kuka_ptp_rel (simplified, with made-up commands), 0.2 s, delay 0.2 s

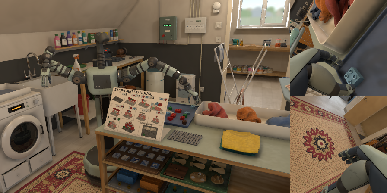R joints 170 59 50 103 83 -19 -53, 435 -355 291, 0 0 -100, 100 0 0, 81, tips 13 -10 103, 18 89 104, 3 90 105, -11 90 102. L joints 140 45 -54 68 -15 -17 4, 369 749 54, -2 0 -100, -56 -83 1, 44, tips 13 -11 105, 20 -67 106, 6 -68 105, -8 -34 56. Torso joints 646. Base. Camera 2085 174 701, -94 10 -31, 11 99 -2

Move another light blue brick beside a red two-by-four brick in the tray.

R: PTP_REL {A1 0.05, A2 0.07, A3 -0.01, A4 0.01, A5 0.04, A6 0.01, A7 -0.05}
L: PTP_REL {A1 -1.44, A2 0.93, A3 1.09, A4 -0.29, A5 0.14, A6 1.08, A7 -0.09}
L: GRIP(44.3)
